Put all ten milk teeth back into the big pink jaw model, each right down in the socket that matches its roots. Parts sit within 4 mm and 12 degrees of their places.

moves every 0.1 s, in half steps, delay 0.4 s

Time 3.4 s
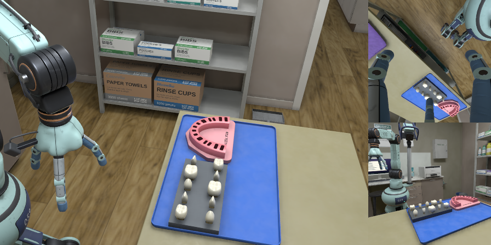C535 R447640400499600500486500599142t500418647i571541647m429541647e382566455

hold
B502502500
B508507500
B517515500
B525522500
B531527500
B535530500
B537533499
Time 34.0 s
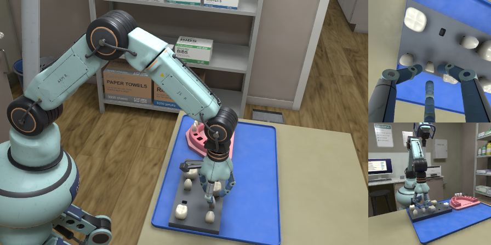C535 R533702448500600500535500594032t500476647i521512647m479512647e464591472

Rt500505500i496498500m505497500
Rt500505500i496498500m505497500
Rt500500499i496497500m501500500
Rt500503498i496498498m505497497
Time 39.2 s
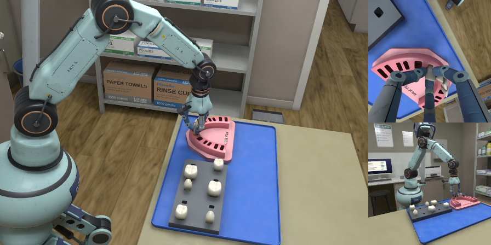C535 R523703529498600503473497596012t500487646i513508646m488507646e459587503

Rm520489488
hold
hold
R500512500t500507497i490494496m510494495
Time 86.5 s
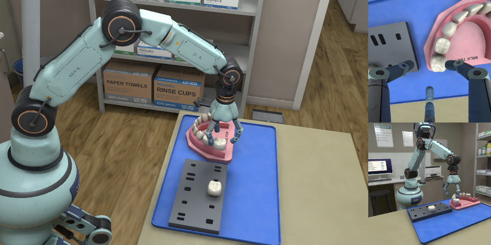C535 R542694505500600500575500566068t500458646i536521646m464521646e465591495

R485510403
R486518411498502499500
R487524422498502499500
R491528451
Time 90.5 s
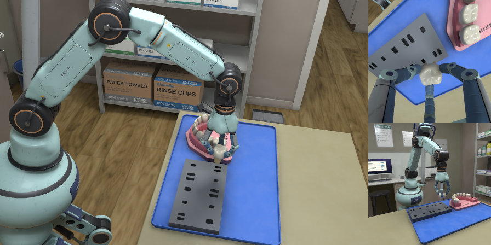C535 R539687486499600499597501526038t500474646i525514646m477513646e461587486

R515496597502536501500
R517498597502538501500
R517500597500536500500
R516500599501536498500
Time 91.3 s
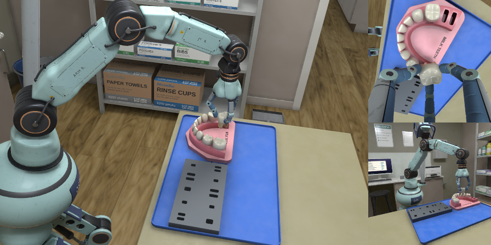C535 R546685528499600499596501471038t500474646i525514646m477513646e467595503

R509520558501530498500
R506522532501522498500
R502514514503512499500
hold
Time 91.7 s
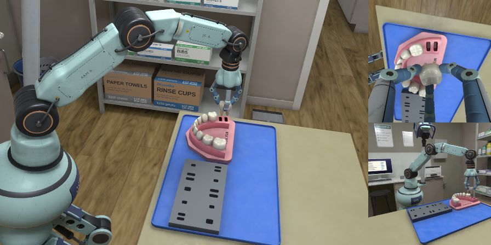C535 R549687549499600499584501446038t500474646i525514646m477513646e471604513

hold
R501500498500500500500
hold
R500502500i476484487
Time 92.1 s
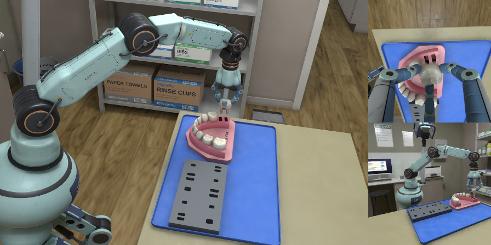C535 R550691556499600500576501434038t500474646i525514646m477513646e474610518

R501510503496500500500
R499520506493500501500
R501528507493500501500
R500530504493500501500
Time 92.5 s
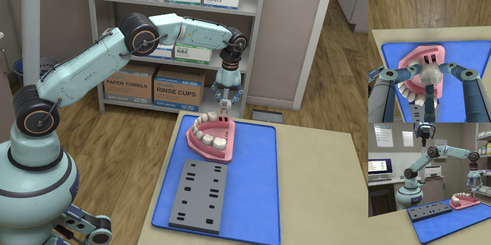C535 R550691555499600500575501434038t500474646i525514646m477513646e474610518

R501526503
R500522500
R500518500
R500518500
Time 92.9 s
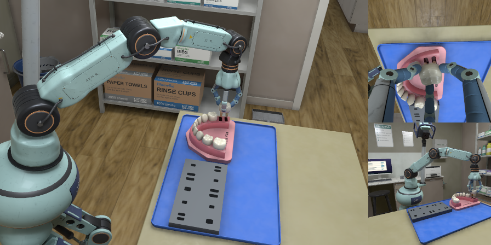C535 R550695556499600495576498434038t500474646i525514646m477513646e475613520

R500520500
R500522500
R500526500m523485487
R500530500
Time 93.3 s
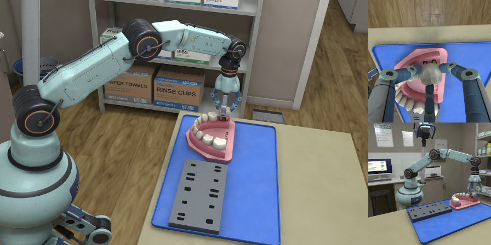C535 R550700556499600494575497434038t500474646i525514646m477513646e476615521

R501530498
R501528498
hold
Ri475486488m525486487
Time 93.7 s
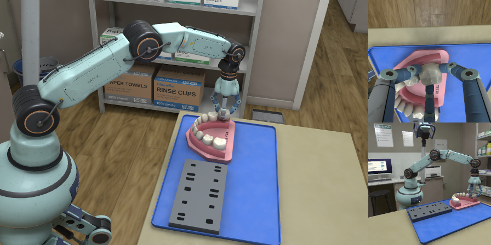C535 R550703557499600495575497434038t500474646i525514646m477513646e477617521

hold
hold
R501512498t500511496i487492495m513492495
R501504498t500499500i500499500m500499500
R501502498t500498500i502501500m498501500
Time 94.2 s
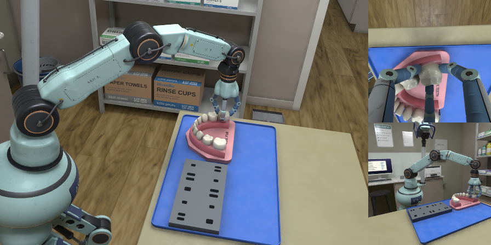C535 R550705557499600495576497434038t500474646i525514645m477513645e477617521

R500498500t500496500i503502500m497502500
R500486500t500490500i509506500m491506500
R500470500t500480500i516510500m484510500
R498452499t500485501i512507501m487508501
R496442498t500492500
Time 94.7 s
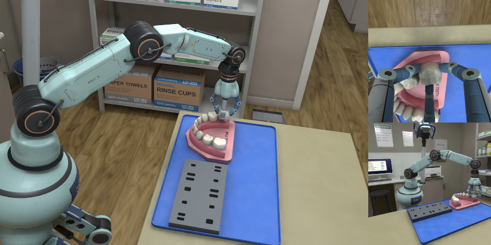C535 R550705556499600494575497434043t500471646i527515646m475514646e477617521

R486428493
R470416488
R454420480m499500500
R445432475
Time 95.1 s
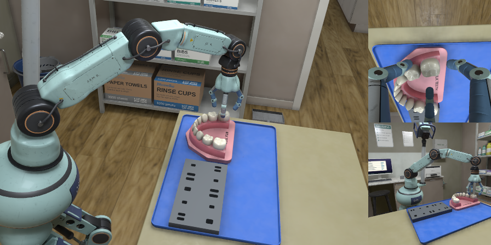C535 R550697556499600494575497434076t500453647i540523646m461523646e476615521

R452452479
R465472485
R482488491
hold
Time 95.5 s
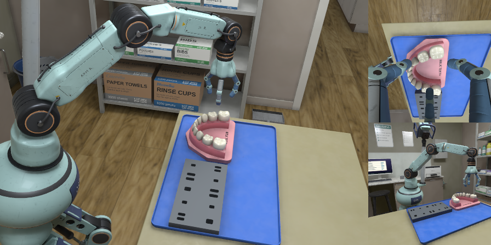C535 R542681553499600495575497434078t500453646i541523647m460523647e469603517

hold
hold
hold
hold
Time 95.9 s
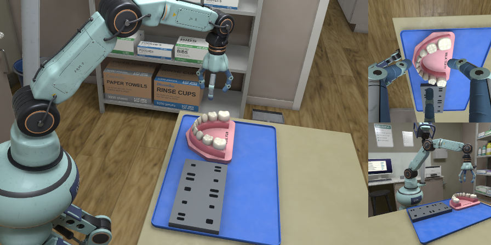C535 R536675550499600495575497434078t500453646i541523647m460523647e462594513

hold
hold
hold
hold
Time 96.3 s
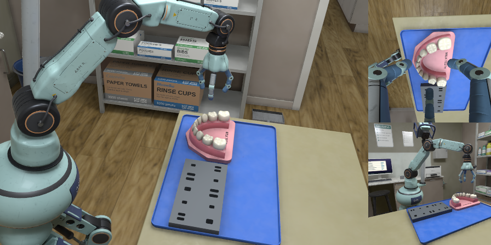C535 R536675550499600494575497434078t500453646i541523647m460523647e462594513

hold
hold
hold
hold
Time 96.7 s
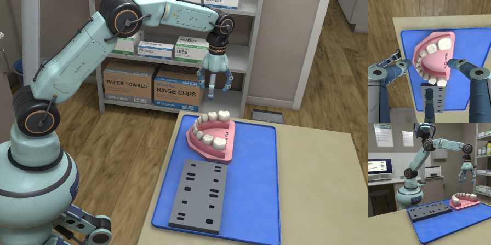C535 R536675550499600494575497434078t500453646i541523647m460523647e462594513

done
